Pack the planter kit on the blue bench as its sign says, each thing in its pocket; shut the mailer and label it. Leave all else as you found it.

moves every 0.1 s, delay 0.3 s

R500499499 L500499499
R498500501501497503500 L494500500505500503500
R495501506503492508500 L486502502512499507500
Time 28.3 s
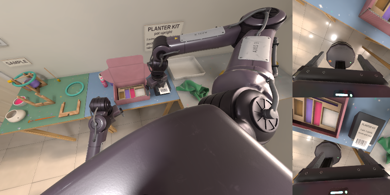C559 R515633340500600500584500555110e583539330 L450651296500600500584500555110e446624210 E466559

R492502510504486513500 L476503502518500511500
R490503514506482517500 L469502501522503514500
R489502519508479518500 L464501499522508515500
R489500525511477516500 L462500496521513516500
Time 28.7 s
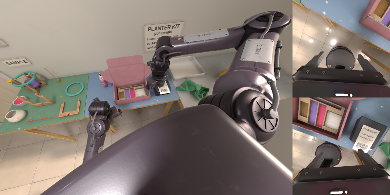C560 R514634342492600502578505562110e586540328 L446652297492599512583500555110e442624206 E466559

R491499528513477513500 L459498493519517516500
R492496527514478511500 L456495490517520515500
R494495522513480509500 L455492488513523514500e475461453
R497495515510484508500 L456490485509525512500e471455462
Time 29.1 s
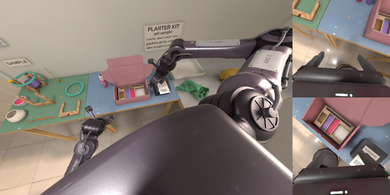C559 R509635353465594508551512585110e597546320 L430652297475586545590504542110e420616188 E466559

R498497509506489506500 L456489483504524509500e465449474
R498498504503494504500 L456487482500522506500
R498499502502497502500 L455484482496520502500
L455482481492517498500
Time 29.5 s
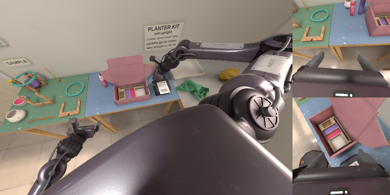C559 R507633362451586511525502597110e601549316 L410649291480571567598518510110e406598168 E466559

L459480482490511494500
R501499498 L463479484489505492500
L471481487490501491500
L479485491492499492500
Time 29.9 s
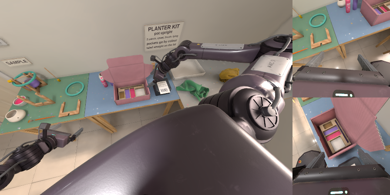C559 R507633363448585511521500598110e602549315 L390641284499576564596518481110e392573164 E466559

L488490494495498494500
L494494496497498496500
L498497497
L500498499
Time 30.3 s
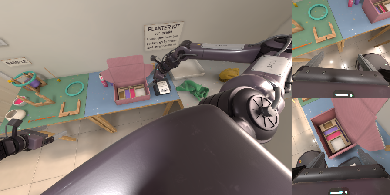C559 R507633363448585511521500598110e602549315 L379635279509584554597504478110e387567169 E466559

hold
L501500499500500500500
hold
L500499499
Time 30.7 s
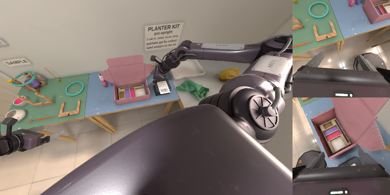C559 R507633363448585511521500598110e602549315 L377633279511585552598500479110e387568170 E466559

hold
R501499498
hold
hold
hold
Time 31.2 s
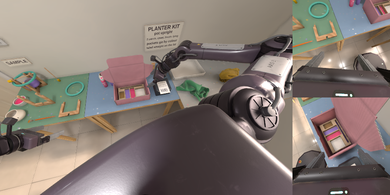C559 R507633363448585511521500598110e602549315 L377633279511585552598500479110e386568170 E466559

B503500498
B510499491
B519499483
B528498475
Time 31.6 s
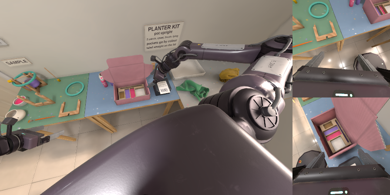C559 R507633362448585511521500598110e602549315 L377633279511585552598500479110e386568170 E466559

B536497468
B542496462
B546495458
B548495456
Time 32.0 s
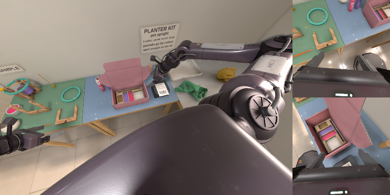C559 R506633363448585512521500598110e601549317 L377633279511585552598500479110e386569172 E466559

B549495455
B548495456
B545496459
B540496464
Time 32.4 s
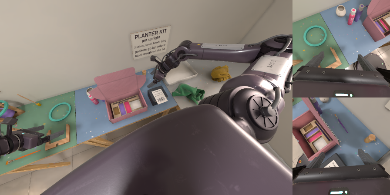C559 R507633362448585511521500598110e602549314 L377633279511585552598500479110e389569166 E466559

B534497469
B526498476
B517499484
B508499493
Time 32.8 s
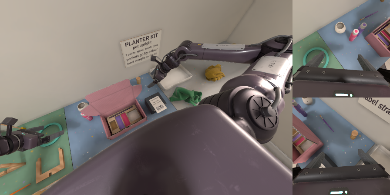C560 R507633362448585511521500598110e603549314 L378633278511585552598500479110e387568169 E466559

hold
hold
hold
hold
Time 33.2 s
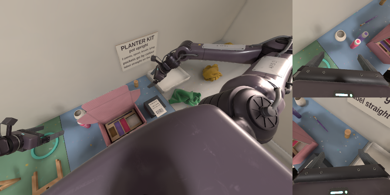C560 R507633362448585511521500598110e603549313 L378633278511585552598500479110e387567169 E466559

hold
hold
L501499498
hold
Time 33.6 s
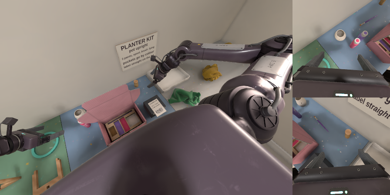C559 R507633363448585511521500598110e602549315 L377633279511585552598500479110e386568170 E466559

hold
hold
E512500
E539498
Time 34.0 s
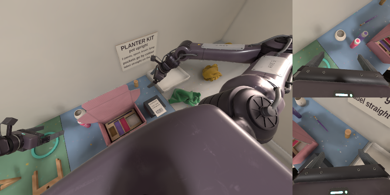C559 R507633362448585511521500598110e602549315 L377633279511585552598500479110e386568170 E466559

E571497
E596496
E604496
E592496
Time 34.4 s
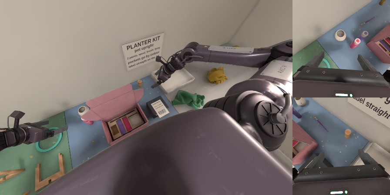C559 R519633361449585516530500595110e609549305 L382633289516585551596500470110e381568181 E472559

E562498
hold
hold
hold
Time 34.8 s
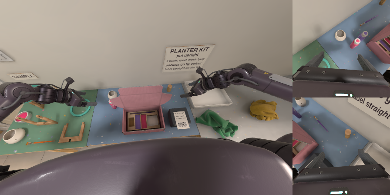C558 R565633345459585534563500578110e628550259 L412633329534585541578500437110e371568228 E494558

hold
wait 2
R488502505500495498500
R475506511499489496494
R465511515498483494500e487491553
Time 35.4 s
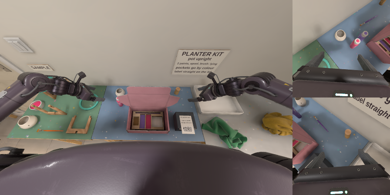C558 R577633336463585538571500570110e631550244 L423633338538585537570500429110e371568243 E500558

R460515517498479493463e479493560
R456519516497477492500e470492565
R454521514497476492460
R450522511497479493465
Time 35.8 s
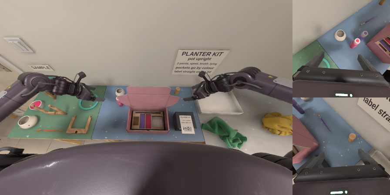C558 R570635340462587533563498578110e627547259 L423633338538585537570500429110e371569243 E500558

R447520510497483495471
R448518508497488497500
R452516506498492499500e459510533
R462514504499495500500e465507524
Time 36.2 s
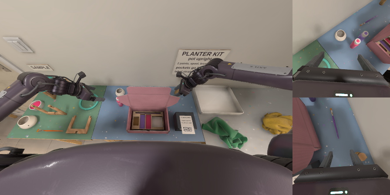C558 R547646348465593513528497596049e612545285 L423633338538585537570500429110e371568242 E500558

R472511503e474508516
R483509502
R493506501
R498503500
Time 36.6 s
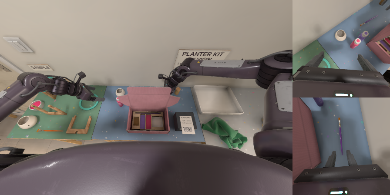C558 R527654351466594505514500599034e595549300 L423633338538585537570500429110e371568242 E500558

hold
hold
R501499499500499500500
hold
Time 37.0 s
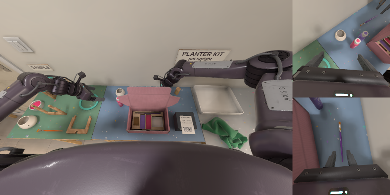C558 R521657352466594505514500599034e590551303 L423633338538585537570500429110e371568242 E500558

hold
hold
hold
R503499499
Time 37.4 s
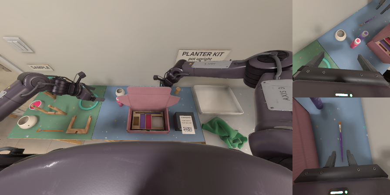C558 R521657352466594504513500599034e590551303 L423633338538585537570500429110e371568242 E500558

hold
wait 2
R500507499500501500500
R499514499
R499519498500501500500
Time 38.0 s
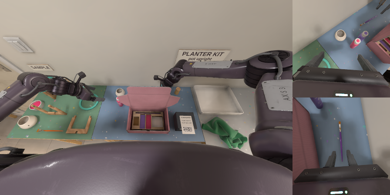C558 R522657352466594504513500599034e590551302 L423633338538585537570500429110e371568242 E500558

R500521499
R500519499
R501513500501500500488
R501509499
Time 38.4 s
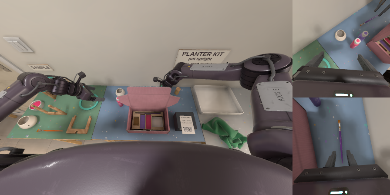C558 R521662352466594505514500599034e589554303 L423633338538585537570500429110e371568242 E500558

R500507498
R500504499
R501502500
hold
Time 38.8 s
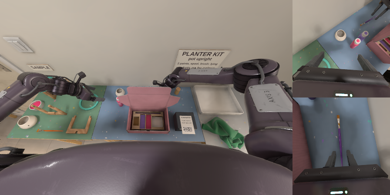C558 R521669352467594505514500599034e587559303 L423633338538585537570500429110e371568242 E500558

hold
R501500499500501500478
hold
hold
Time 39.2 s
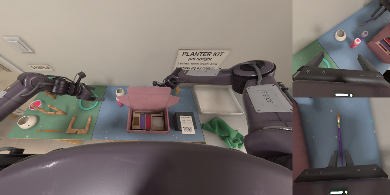C558 R521671352466594505514500599022e586560304 L423633338538585537570500429110e371568242 E500558

R501500499
hold
hold
R501495499
R502489499
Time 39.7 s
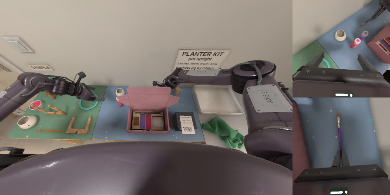C558 R521671352467594505515500599005e586560304 L423633338538585537570500429110e371568242 E500558

R510482500
R521479499502502501500e519486493
R539481497504506501500e533484483
R553484495505509502500e543489474
R558485492506513503500e548493464
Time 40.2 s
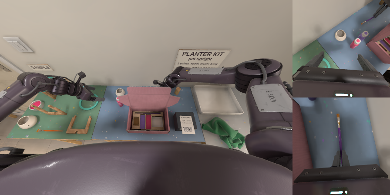C558 R523666352467594506515499599005e589557303 L423633338538585537570500429110e371568242 E500558

R557486489506516504500e547496456
R552485486507521505500e544497449
R547484483508526507500e540499443
R540484480508531509500
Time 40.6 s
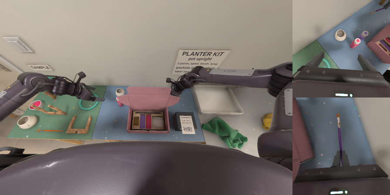C558 R543659350466592517529493595005e607551290 L423633338538585537570500429110e371568242 E500558

R533484478508535510500
R524484478508538511500
R516486478507539512500
R509488479506538513500
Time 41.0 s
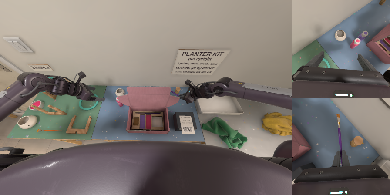C558 R564652344468586541564488576005e625551265 L423633338538585537570500429110e371568242 E500558

R504489480506538513500
R499490480505538513500
R494491480505538514500
R489491480504537514500
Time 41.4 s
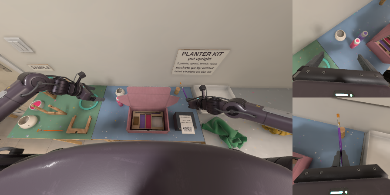C558 R572646334485575564597498525005e630553245 L423633338538585537570500429110e371568243 E500558

R486492480503535513500
R486495483503529511500
R488497487502523509500e494521516
R488497489502518508500e493527505
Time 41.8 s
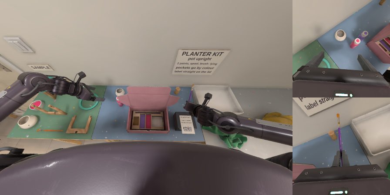C558 R569642326510570571593519469005e630555248 L423633338538585537570500429110e371569243 E500558

R488498488501517507500e492531507
R481498488501519509500e486533516
R468498485502525512500e476540529
R456498484502528514500e464545538
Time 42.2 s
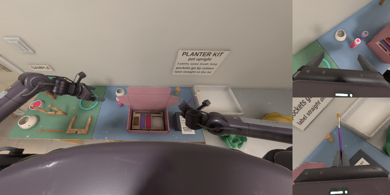C558 R563640320525571566571533438005e627564255 L423634338538585537570500429110e371569243 E500558

R449500484501526515500
R445502487500522514500
R443504491500517512500
R441505495500513511500
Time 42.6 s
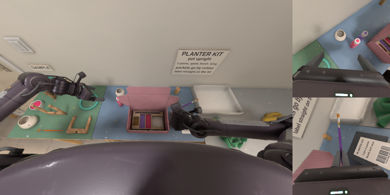C558 R549639314534575557538544419005e617581267 L423633338538585537570500429110e371569243 E500558

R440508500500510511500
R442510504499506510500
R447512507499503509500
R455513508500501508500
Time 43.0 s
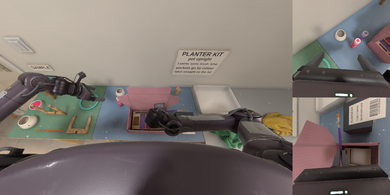C558 R524641310534581547504548413005e594598280 L423634338538585537570500429110e371569243 E500558

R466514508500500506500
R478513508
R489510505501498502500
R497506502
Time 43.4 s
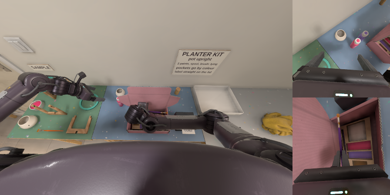C558 R501646313527586543491547412005e574607281 L424634338538585537570500429110e372569243 E500558

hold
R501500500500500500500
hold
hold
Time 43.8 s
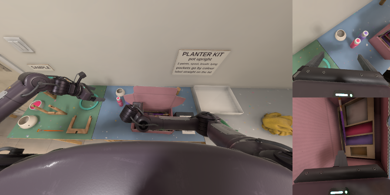C558 R494651316523587544491547412000e569609280 L424634338538585537570500429110e372569243 E500558

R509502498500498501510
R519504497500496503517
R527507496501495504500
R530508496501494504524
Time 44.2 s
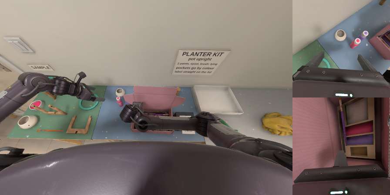C558 R494651316524587544491547412000e568609280 L424634338538585537570500429110e372569243 E500558

R528508496500494503500
R524508496501495503500
R517508497
R511507499
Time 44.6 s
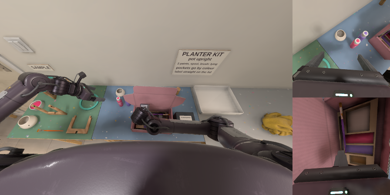C558 R504654315516588546495547412006e582609274 L424633338538585537570500429110e372569243 E500558

R506505499
R503503499
R502501499
hold
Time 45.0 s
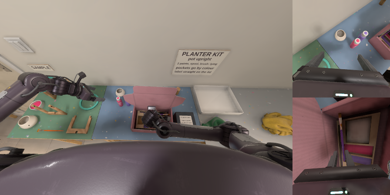C558 R511658314511588547498547412024e591608268 L423634338538585537570500429110e371569243 E500558

hold
hold
R501505500499501497497
R501510501499502495495
